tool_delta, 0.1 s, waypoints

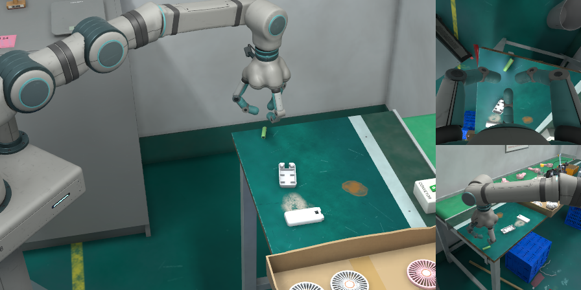R 93 1129 1578, 0 100 0, 100 0 -9, 33, tips 0 -27 160, 22 13 160, -22 13 160. Camera 1201, -2 61 79, 100 3 0

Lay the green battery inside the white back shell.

R503501509500500500502t500500501i501501501m499501501
